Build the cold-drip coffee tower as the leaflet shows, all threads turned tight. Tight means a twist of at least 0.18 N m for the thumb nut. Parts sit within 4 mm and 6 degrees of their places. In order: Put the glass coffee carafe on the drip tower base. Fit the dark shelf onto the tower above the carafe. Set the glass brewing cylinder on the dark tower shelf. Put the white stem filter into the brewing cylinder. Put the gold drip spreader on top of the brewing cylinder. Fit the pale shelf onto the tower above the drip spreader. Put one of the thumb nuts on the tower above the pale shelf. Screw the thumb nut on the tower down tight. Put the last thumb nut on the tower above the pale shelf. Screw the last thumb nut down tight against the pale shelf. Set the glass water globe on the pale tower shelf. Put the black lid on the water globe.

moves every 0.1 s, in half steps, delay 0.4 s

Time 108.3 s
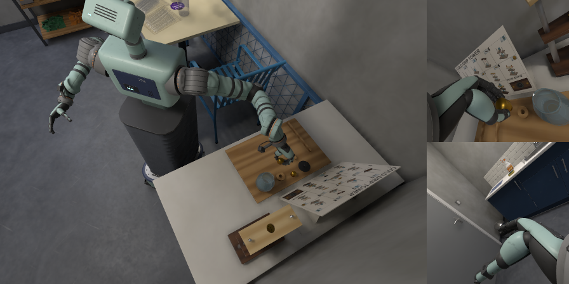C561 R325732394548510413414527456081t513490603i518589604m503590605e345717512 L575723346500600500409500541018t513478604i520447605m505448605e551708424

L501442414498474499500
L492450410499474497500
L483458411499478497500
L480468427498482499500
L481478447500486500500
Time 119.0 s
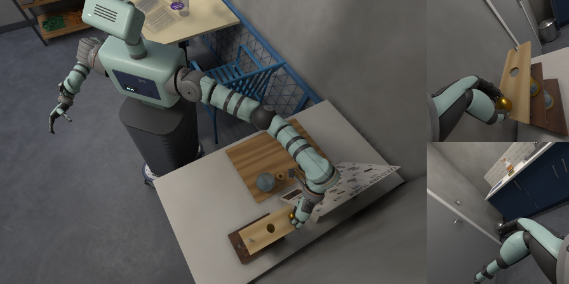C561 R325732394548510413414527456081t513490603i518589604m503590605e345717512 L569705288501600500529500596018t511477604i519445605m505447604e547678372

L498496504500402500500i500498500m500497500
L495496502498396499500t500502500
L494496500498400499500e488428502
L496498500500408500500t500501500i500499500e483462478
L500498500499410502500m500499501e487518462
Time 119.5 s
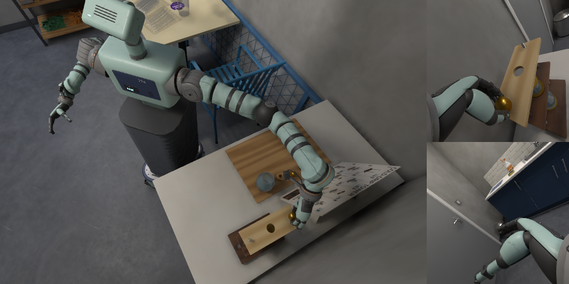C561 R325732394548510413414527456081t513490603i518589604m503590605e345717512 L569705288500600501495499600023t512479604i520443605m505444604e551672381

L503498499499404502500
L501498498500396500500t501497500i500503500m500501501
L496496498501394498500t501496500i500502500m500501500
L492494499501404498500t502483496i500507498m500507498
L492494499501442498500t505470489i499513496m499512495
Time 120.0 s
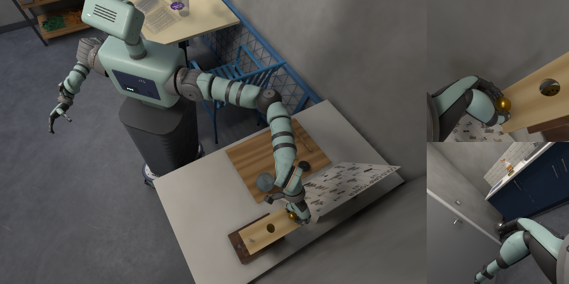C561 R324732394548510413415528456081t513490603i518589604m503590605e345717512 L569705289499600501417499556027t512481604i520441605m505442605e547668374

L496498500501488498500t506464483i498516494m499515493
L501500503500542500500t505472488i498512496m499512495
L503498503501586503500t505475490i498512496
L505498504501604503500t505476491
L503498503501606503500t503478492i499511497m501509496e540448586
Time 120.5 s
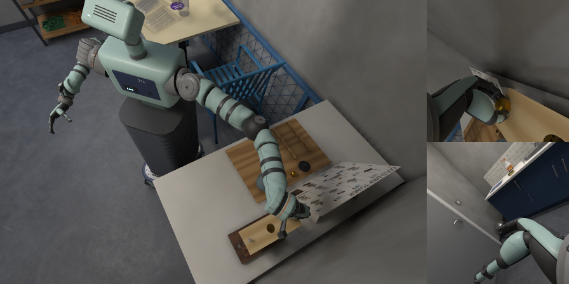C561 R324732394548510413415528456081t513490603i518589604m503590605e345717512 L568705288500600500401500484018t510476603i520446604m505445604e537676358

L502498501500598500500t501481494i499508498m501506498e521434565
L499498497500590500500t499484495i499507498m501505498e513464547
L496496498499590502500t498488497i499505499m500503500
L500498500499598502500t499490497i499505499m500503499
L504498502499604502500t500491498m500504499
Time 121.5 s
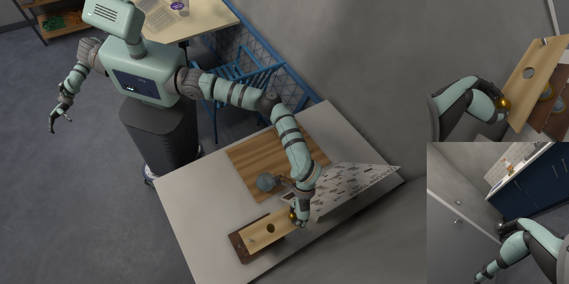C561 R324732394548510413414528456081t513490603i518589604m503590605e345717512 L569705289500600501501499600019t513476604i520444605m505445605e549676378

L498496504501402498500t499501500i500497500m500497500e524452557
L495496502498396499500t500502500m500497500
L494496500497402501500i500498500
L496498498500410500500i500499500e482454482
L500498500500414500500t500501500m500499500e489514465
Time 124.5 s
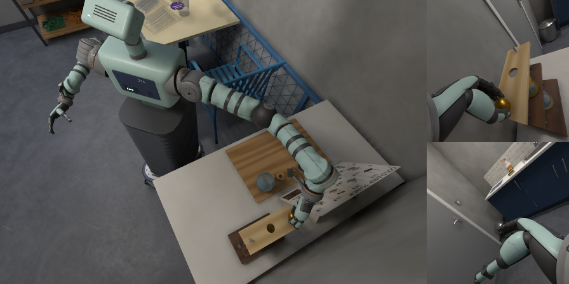C561 R324732394548510413415528456081t513490603i518589604m503590605e345717512 L569705288500600500521500598022t514478605i521444605m506443605e549676377

L496496498498422499500t500502500e488490476
L502496501500420500500t499501500i499500500
L502498501499408502500
L498498499500398500500t499496500i500504500m500504500
L494498498501394498500t500495500i500505500m500505500
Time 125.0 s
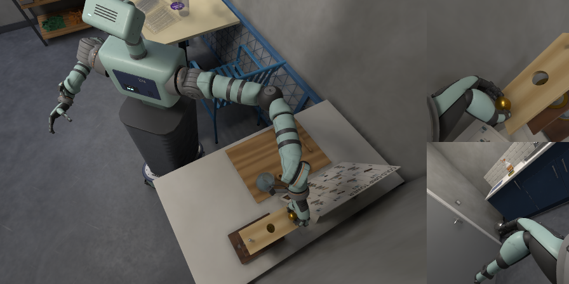C561 R324732394548510413414528456081t513490603i518589604m503590605e345717512 L569705289501600501437500578027t514480604i521441605m506440605e548662380

L493496497501406498500t501497500i500501500m499500500
L493496497501446498500t503487497i499504499m500503499
L496498500503494499500t503478493i499508497m499507497
L500500504502548501500t503476491i499510497m500510496
L504498506499588502500t502480493i499508497m500509496
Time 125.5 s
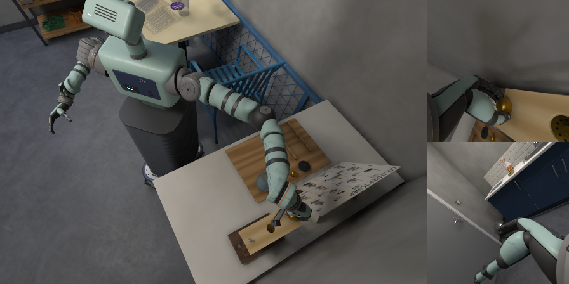C561 R325732394548510413414527456081t513490603i518589604m503590605e345717512 L569705289500600499400500498024t511481605i520444605m506444605e538675360

L504496506499606502500t502480492
L504496506500608500500t500480493
L501498503502608501500t499481493m500506498e507398566
L496498498501606503500t497482494
L500494500499604502500
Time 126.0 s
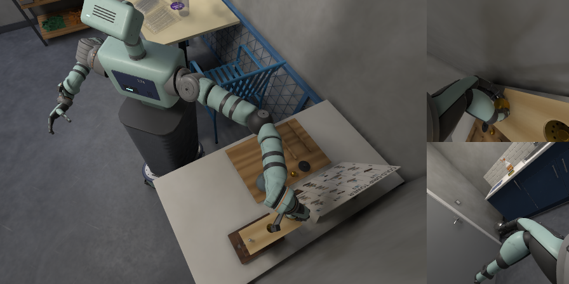C561 R324732394548510413415528456081t513490603i518589604m503590605e345717512 L568705288500600500404500528018t515476604i520446604m505445604e546670372

L503494499497602501500i498509498m499509497
L503494497497604501500
L503492497497600501500t499480493i498512497m500511496
L501496498497562501500
L498498499497522501500t498481493i499511497m500508497
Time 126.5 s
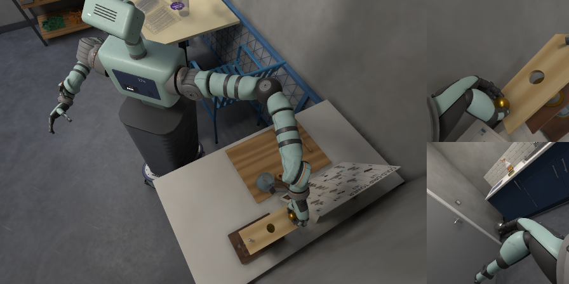C561 R324732394548510413415528456081t513490603i518589604m503590605e345717512 L568705289500600502472498596018t514475603i520444604m505443604e546653381

Lt497482494i499509498m500506498
Lt497484495i499508498
L500496500500502500500t498488497i499505499m500504499
L500496500500504500500t500496499i500502499m500502499
L500496500500498500500t501500500i500499500m500500499
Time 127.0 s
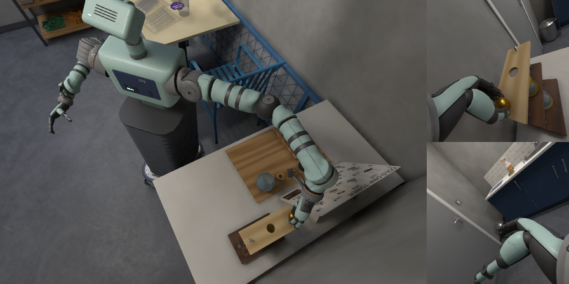C561 R325732394548510413415527456081t513490603i518589604m503590605e345717512 L569705289500600500528499596018t514476604i520445605m505445604e547667375

L503494499500458500500t501501500i500499500m500499500
L500496500498416499500t501501500i500498500m500498500
L497498503498400499500t500501499i500498499m500497500
L493498501499400502500m500499500e477444503
L494498500499412502500t500501500i499499500e500504496
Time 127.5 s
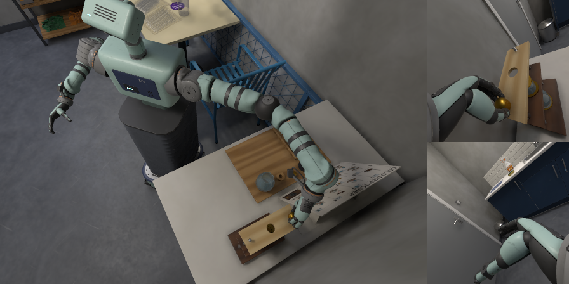C561 R325732394548510413414528456081t513490603i518589604m503590605e345717512 L569705288500600501523499597021t514478604i521444605m505444604e548663378

L500498500498424499500i499500500e526570495
L504496500498428499500
L504496500498416499500i500501500
L498496499500402500500t499500500
L493496497501394498500t499500500i500503500m500503500
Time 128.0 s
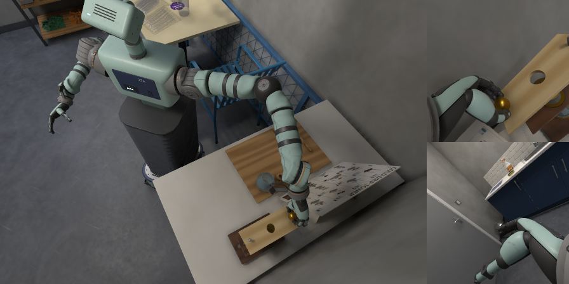C561 R324732394548510413415528456081t513490603i518589604m503590605e345717512 L568706289500600502441499581025t514479604i520441605m505441605e547656380

L492496494501396498500i500504500
L492496494503430499500t501493499i500501500m500501500
L492496499503472499500t503480495i499506499m500506498
L498498504500526500500t504468488i498513496m499512495
L502498505500578500500t504469486i498514495m499515493
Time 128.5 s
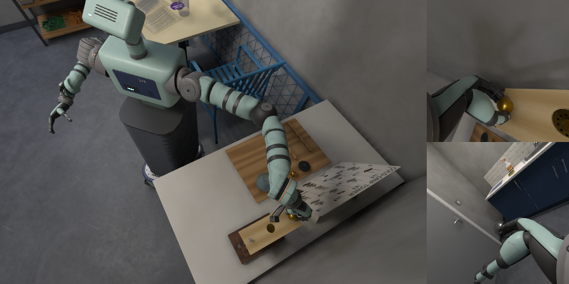C561 R325732394548510413414527456081t513490603i518589604m503590605e345717512 L569705289499600499400499505026t512482604i520443605m505444605e540675362

L502496505500602500500t503471488m500515494
L502496505502608501500t501474489i499511496m500512495
L503496503502608501500t499477491i499510497m500510496e519410575
L499498502501606503500t498480493i499508498m500508497
L497496501499604502500t496485496i499506499m501506498
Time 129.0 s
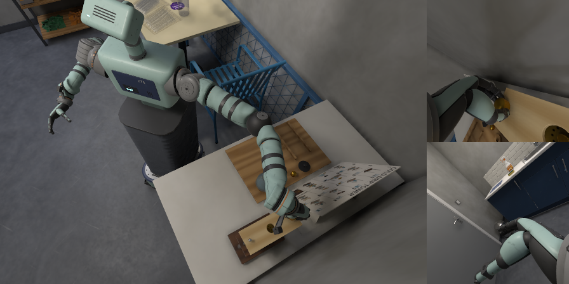C561 R324732394548510413415528456081t513490603i518589604m503590605e345717512 L568706288500600500402500520017t514476604i519446605m504446604e545671370

L501494498496602498500t496489497i499506498m501506498
L505494498496604500500t498492498i499505499m501507498
L505492498497606501500t498493498i499504499m500505498
L501496498497582501500t499496499i499501500m500502499
L498500499500540500500t500499500i499500500m500499500
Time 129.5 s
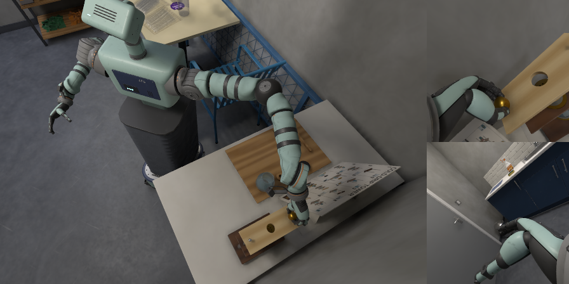C561 R324732394548510413415528456081t513490603i518589604m503590605e345717512 L568705289500600502464498593018t513475604i521444605m505444605e545651381

L499496502500484500500t500499500i500499500m500498501
L499496502500432500500t499500500i500498500m500497501
L497496501501404498500t500501499i500498500m500497500
L495498502500398500500t500502500i500497500m500496500
L493498501499400502500m500499500e496488500
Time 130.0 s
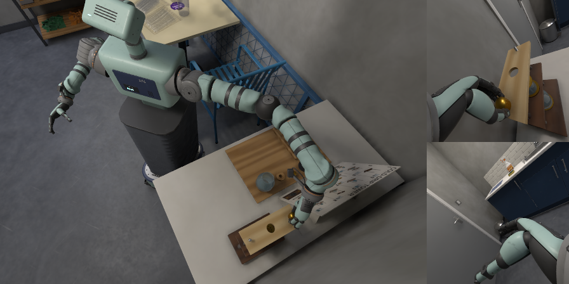C561 R325732394548510413414527456081t513490603i518589604m503590605e345717512 L569705288500600501527499596021t513478605i520444605m505444605e548665377

L498498499500400500500t500502500
L505496498499394497500t500501500
L505496498497392497500i500501500
L497496497499392497500t500496500i499506500m500505500
L494496498501392498500t501500500
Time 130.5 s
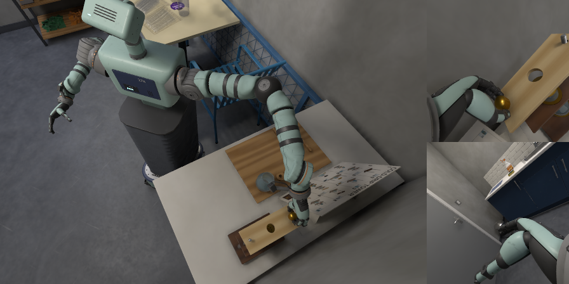C561 R324732394548510413415528456081t513490603i518589604m503590605e345717512 L568706289499600502442498582027t513479604i521440605m506440605e547657380

L491496496503414499500t502495499i499502499m500502499
L491496496503454499500t503484496i499504498m500504497
L497498501501504498500t503475492i499508497m499508496
L502498505500558500500t503475491i499510497m499511495
L501498507502594501500t503473488i499512496m499514494
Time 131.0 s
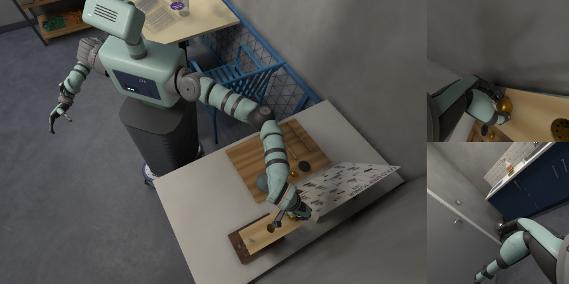C561 R324732394548510413414528456081t513490603i518589604m503590605e345717512 L569705289499600499400499495024t511482605i520444605m505445606e538675359

L502496505502608501500t502472488
L504496506499608502500t500475489i498510496m500511495
L500498504501608503500t497477491i498509497m500509496
L497496501502606501500t495481493i498508498m501507497e480402528
L500494500498602499500t494484494m501509497
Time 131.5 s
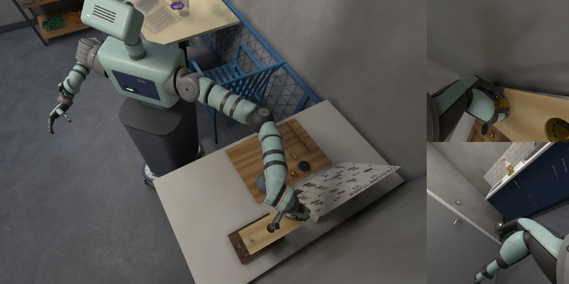C561 R324732394548510413415528456081t513490603i518589604m503590605e345717512 L568706288500600500405500532017t516475603i520446604m504446604e546669373

L506494500496602500500t497485495
L505492498497604501500t497486495i499508497
L504494500497594501500t498490497i499505499m500506498
L503496499497558501500t500496499i500501500m500501500
L502496501500510500500t500499499i500499500m500498500
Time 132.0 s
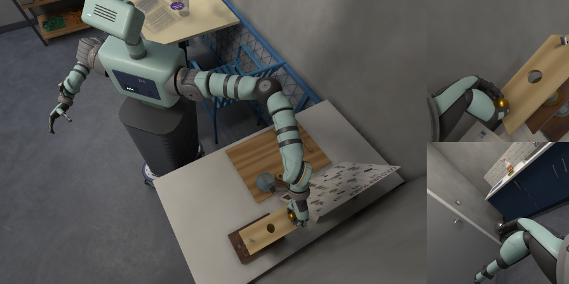C561 R324732394548510413415528456081t513490603i518589604m503590605e345717512 L568706289501600502476499597018t515474603i520444605m505444604e546653381

L502494501500452500500t499500499i500498500m500497500
L500494500500410500500t498500500i500498500m500497500
L497496503500398500500t498500500i500498500
L495498502500402500500m499500500e481454503
L494500500500408500500i499499500e508526497
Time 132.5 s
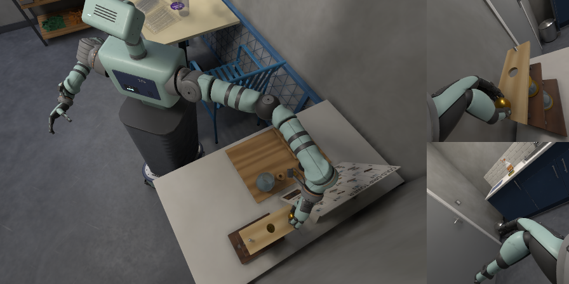C561 R325732394548510413415528456081t513490603i518589604m503590605e345717512 L569705289500600501521499598021t517477604i520443605m505443605e547661378

L501498498498414499500m500501500
L507496499496410498500i499501500
L503498499498400499500i500501500
L496496498501394498500t498501500i501504500m500503500
L493496497503392499500t499501500
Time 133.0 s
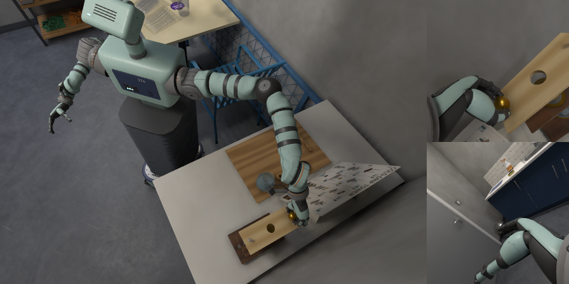C561 R324732394548510413415528456081t513490603i518589604m503590605e345717512 L568706289500600502436498577024t515478604i520440605m505441605e548659380

L492496494503416497500i501504500
L493496497503458497500t502490498i500502499m500502499
L497498501500512500500t502477494i499508498m500508497
L500498504499564502500t504466486i498514495m499514493
L501496507500596500500t503469487i498512496
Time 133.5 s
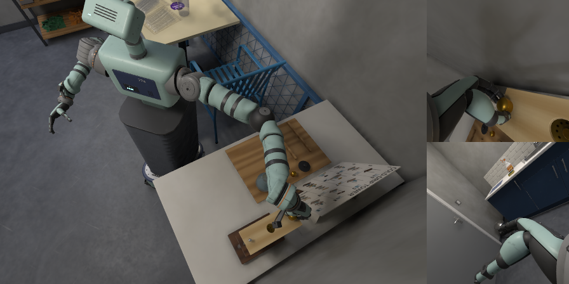C561 R324732394548510413414528456081t513490603i518589604m503590605e345717512 L569705289499600499400499493025t512482604i520444605m505444605e538675359

L502496505500608500500t503469486i498512495m500514493
L502496505502608501500t500473488i498511496m501512495
L500496504501606503500t498476491i498510497m501510496
L497496501499604502500t496481494i498508498m500509497e477394525
L499494497498604499500t495485495i498507498m500509497
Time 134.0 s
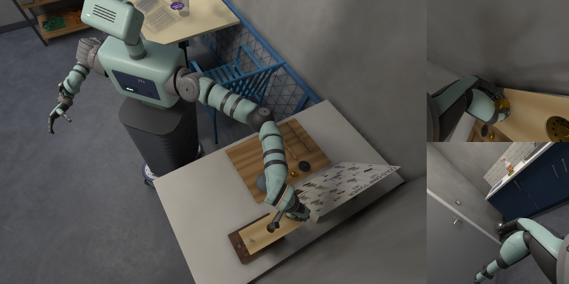C561 R324732394548510413415528456081t513490603i518589604m503590605e345717512 L568706288500600500406500534017t516476604i520447604m504446604e547668373

L506494500498602499500t499489497i499505499m500508498
L504494500498604499500t499491497i499504499m500506498
L503494499497590501500t498492498
L500496500497550503500
L500496500499516502500
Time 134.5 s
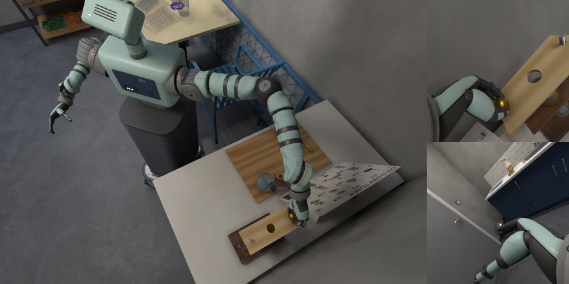C561 R324732394548510413415528456081t513490603i518589604m503590605e345717512 L568706289500600502478499597018t513475604i520445605m505444605e546654380

Lt497487497i499507499m500507498
hold
L499496502
hold
hold
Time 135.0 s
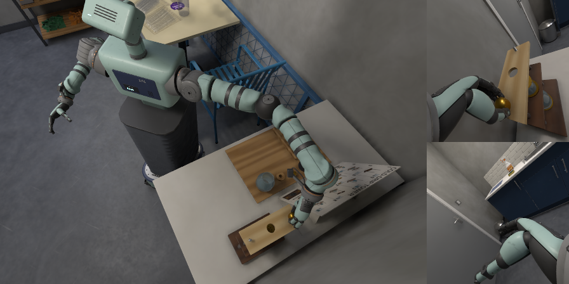C561 R324732394548510413414528456081t513490603i518589604m503590605e345717512 L569706289500600501529499596019t514477604i520445605m505445605e547667375

L500496500
L499496502
hold
hold
hold
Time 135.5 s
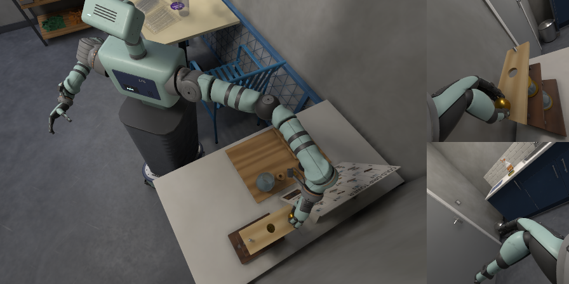C561 R324732394548510413414528456081t513490603i518589604m503590605e345717512 L568705289500600501529499596018t513476605i520446605m505445605e547667375

L499496502
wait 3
L500496500500502500500t500488496i499506498
L503496499500498500500t500495499i500503499m500504499
L503496499501458498500t499500500i500499500m500499500
L502496501501416498500t499501500m500498500
L498498504498400499500t499501500i499498500m500497500
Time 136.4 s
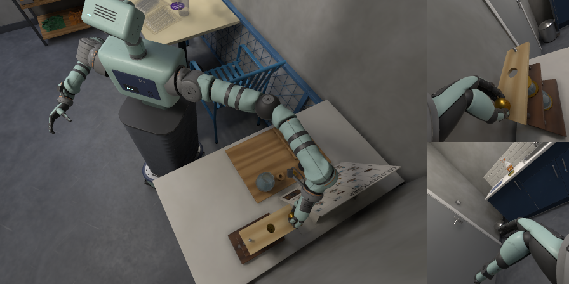C561 R324732394548510413414528456081t513490603i518589604m503590605e345717512 L568705289500600500529500596018t512476605i520446605m505445605e547667375

L495500502500398500500t500502500i499498500m500497500
L495502502502400501500t500503500i500497500m500496500
L502498501500398500500i500498500e523588481
L509496499496392498500t500502500
L498496495499390497500t501496500i499503500m500502500
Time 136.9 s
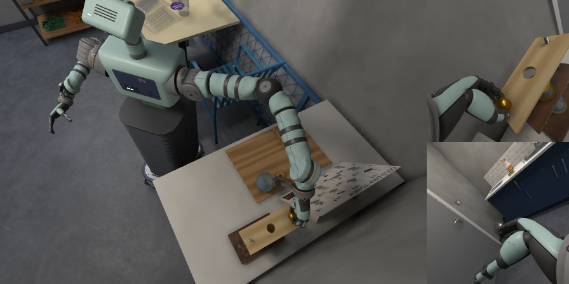C561 R324732394548510413414528456081t513490603i518589604m503590605e346717512 L568706289500600502460499592024t512479605i520442606m505442605e545651381

L493496497501392498500t501495500i500505500m500505500
L490494498502396496500t501498500m500505500
L491494496503428497500t503492498i500503499m500502499
Lt504484496i499506498m500504498
L497500501500528500500t503481494i499507497m500505497
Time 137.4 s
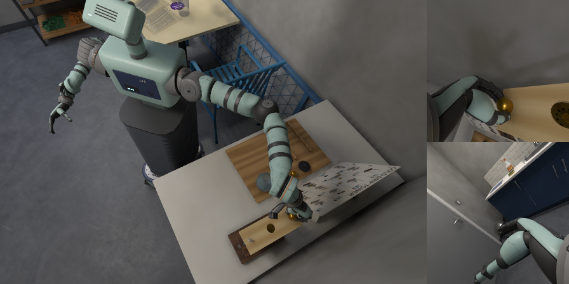C561 R325732394548510413414527456081t513490603i518589604m503590605e346717512 L570706289499600499401499515027t510481605i520442606m505441605e543672367

L502498505500578500500t502486496i499506498
L503496508500602500500t503481494i499508497m499508497
L502496505500608500500t502479493i498509497
L501498503502608501500t500478492i498510497
L497498501501608503500t498480493m500506498e488392545
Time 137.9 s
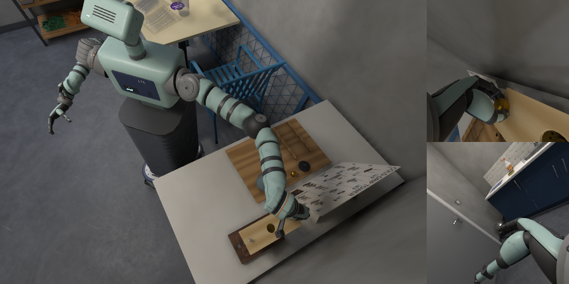C561 R324732394548510413415528456081t513490603i518589604m503590605e345717512 L569706288500600500401500510019t513477604i520446605m505445604e542673365

L497496501499604502500t497481494
L503494499498602499500t498484495
L503494499498604499500t499485495i499511497
L503492499497606501500t499487496i499509498m500506498
L503496499497582501500t499493498i499504499m500503499
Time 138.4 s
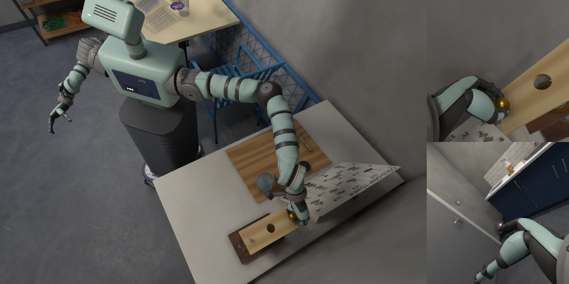C561 R324732394548510413414528456081t513490603i518589604m503590605e345717512 L568706289500600501456498590018t513475604i520445605m504444604e545651381

L500498500497540501500t500499500i499499500m500499500
L499494502500484500500t499500500i499498500m500498500
L500494500500432500500t499501500i500498500m500497500
L497496501500404500500t499501499i500498499m500497500
L495498502500398500500t500501499m500498500
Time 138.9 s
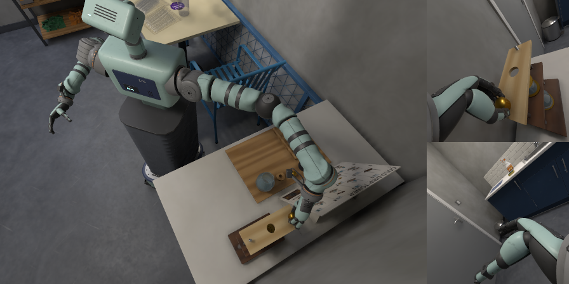C561 R325732394548510413415527456081t513490603i518589604m503590605e345717512 L569706289500600500529500596019t514477604i520445605m505445604e547667375

L493500501500400500500i500498500m499500500
L498498499500402500500t500501500m500501500e519564491
L504496500498400499500
L503496497496394498500i500501500
L499498497501392498500t500497501i500504500m501502501
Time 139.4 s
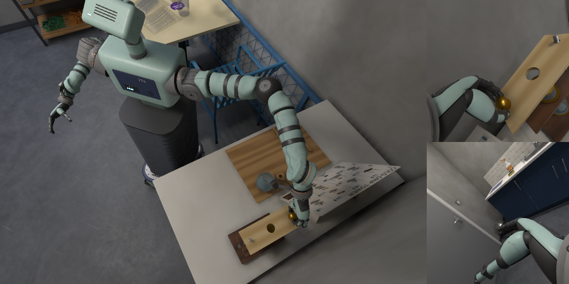C561 R324732394548510413414528456081t513490603i518589604m503590605e346717512 L568706289500600502450498587025t513479604i520441605m504441604e545651381

L493496497503394499500t500501501i500505500m501503501
L491496496502410496500t502493499i499502500m501501500
L493496497502450496500t503481494i499506498m500506497
L496498500503500499500t504470489i498511496m499510495
L500498504502554501500t503479493i499508497m499509496
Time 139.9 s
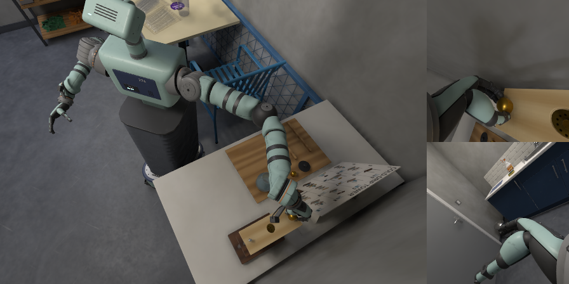C561 R325732394548510413414527456081t513490603i518589604m503590605e346717512 L569706289499600499400499505025t511481605i520443605m505444605e541674364

L504496506499592502500t502480492i499509497m500511495
L504496506499604502500t502478491i499509497
L502496505500608500500t500478492m500509497
L498498504502608501500t498479492i499508497m499508497e503396562
L497496501502606501500t497482494i498507498m499507498
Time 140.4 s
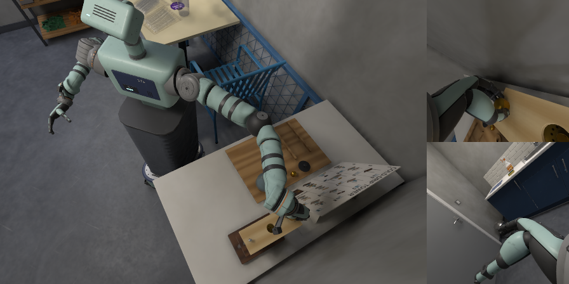C561 R324732394548510413415528456081t513490603i518589604m503590605e345717512 L568706288500600500402500520018t515476604i520446604m505445604e544672368

L500494500497602501500t496484495i498509498m500508497
L504492500496602500500m500510496
L505492498497604501500
L505494498497598501500t498488496i499506498m500507497
L502496501497562501500t499495499i500501500m500501500
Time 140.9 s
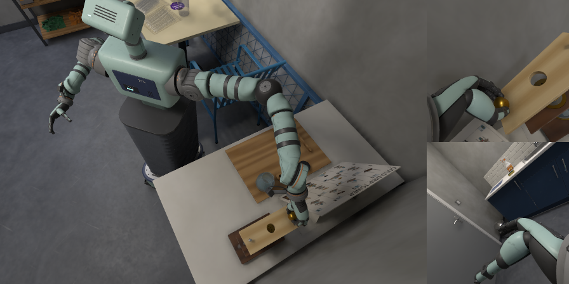C561 R324732394548510413415528456081t513490603i518589604m503590605e345717512 L568706289500600502465498594018t514474603i520444605m504443604e545651381

L500496500500514500500t500499500i500499500m500498501
L502492501500456500500t499500500i500498500m500497501
L502494501498412499500t499500499i500497500m500497500
L497498503500400500500t499500499
L495498502500400500500m500499500
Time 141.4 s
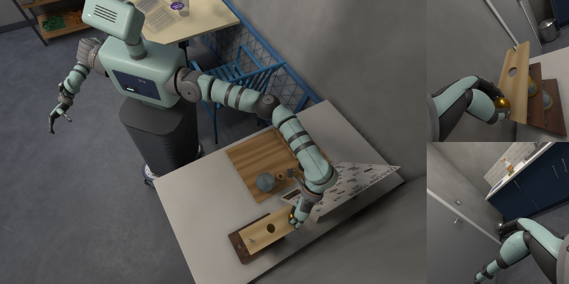C561 R325732394548510413414527456081t513490603i518589604m503590605e345717512 L569706289500600501528499596020t515477604i520444605m505444605e547666376

L494500498500408500500e508522497
L501498498498416499500e528586490
L505496498498414499500m500501500
L506498502498404499500i500502500
L496496498501396498500t498502501i500504500m501504500
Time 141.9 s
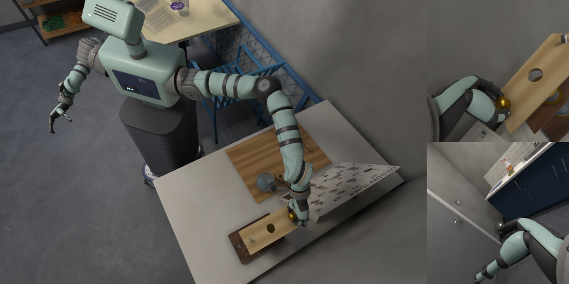C561 R324732394548510413415528456081t513490603i518589604m503590605e346717512 L568706289500600502444498583024t514478603i520440605m505441605e546653380

L494496498501392498500i500504500
L493496495501410498500t500493499i499502499m501502499
L493496497503450497500t502479494i499506498m500506497
L495498502503498499500t504467487i498514495m499513494
L500498504500554500500t504471489m499514494
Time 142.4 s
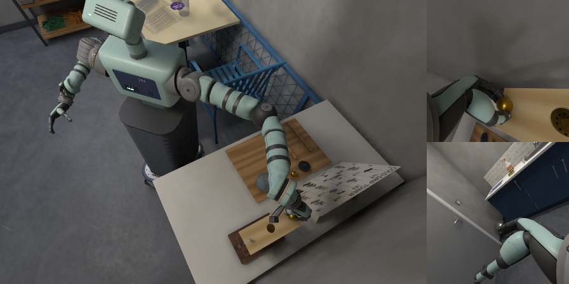C561 R325732394548510413414527456081t513490603i518589604m503590605e346717512 L569706289499600499400499504025t512482604i520444605m505444605e541674364

L504498506499592502500t504472488i498514495m499516493
L504498506501606503500t503473489i498512496m500514494
L503498503502606501500t501475491i498510497m500511496
L501496503500596500500t499479493i499509498m500509497
L497498501499588502500t498482494i499507498m500507497
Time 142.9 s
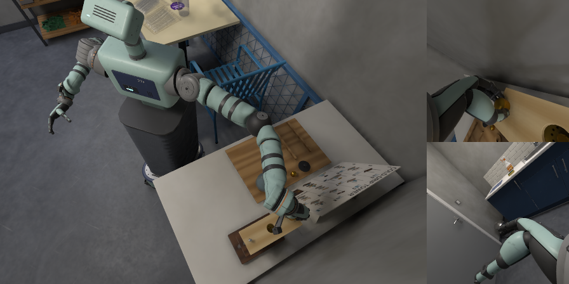C561 R324732394548510413415528456081t513490603i518589604m503590605e345717512 L569706288500600500402500520017t514476604i520446604m505446604e544672368

L498498499500590500500t497487496i499506498m500505498e476420512
L500496500498596499500t496492497i499505498m501504498
L504496500497602501500t498495498i499504499m501504499
L504494500497606501500t498493498i499506499m500506498
L500496500497580501500t499487496i499507498m500508497
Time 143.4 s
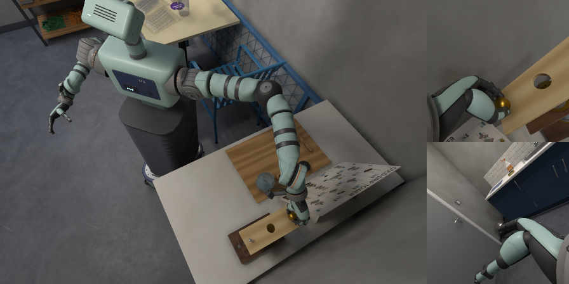C561 R324732394548510413415528456081t513490603i518589604m503590605e345717512 L568706289500600502456499590018t514475604i520445605m505444605e545651380

L498498499500536500500t499484495i499510497m499509496
L497496501500510500500t499483495i499509497m500508497
Lt499482494i499510497m500509497
Lt499486496i499507498m500507498
Lt500493499i499503500m500504499
